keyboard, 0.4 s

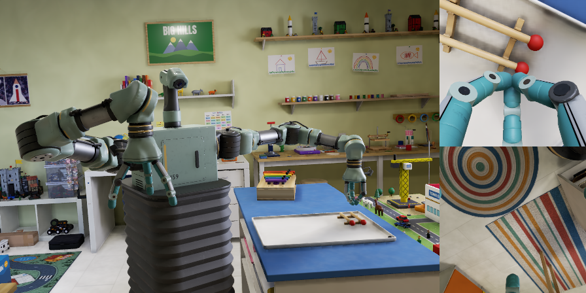R -193 227 983, 0 100 0, 85 0 52, 142, tips 0 -82 147, 71 41 147, -71 41 147. L 548 452 1700, 0 100 0, 82 1 -57, 0, tips 0 7 146, 7 -5 147, -7 -5 147. Base. Camera 557, -1 11 99, 100 5 0

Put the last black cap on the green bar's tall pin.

L> d29 f13 s85 e5
